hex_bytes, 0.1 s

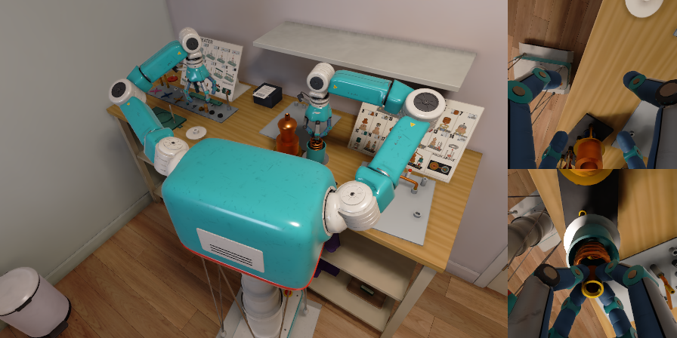R 166 678 850, 1 100 0, 98 -1 -18, 14, tips 0 -13 123, 13 0 123, 0 14 123, -14 0 123. L -250 621 1063, 0 100 0, -51 0 86, 80, tips 0 47 123, 47 0 123, 0 -46 123, -47 0 123. Base. Camera 1798, -5 70 71, 100 8 0

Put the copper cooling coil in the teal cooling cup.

7F6800820800800800FED8008008008008008008008008008008008008008008008008008005DA800800800800800800800800800800800800800800800
